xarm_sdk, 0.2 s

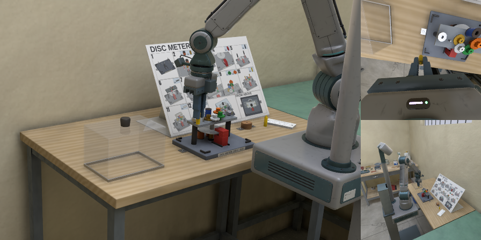R 345 276 144, 0 0 -100, 26 -97 0, 11. Base. Camera -815 1323 631, 73 -61 -31, -63 -78 5
arm.set_servo_cartesian([344.9, 275.8, 143.6, 180.0, -0.1, 14.9])
arm.set_gripper_position(86)
base.move(0.0, 0.0, 0.0)

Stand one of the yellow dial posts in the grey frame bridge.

arm.set_servo_cartesian([375.5, 236.9, 158.4, 179.8, -0.1, 14.9])
arm.set_gripper_position(64)
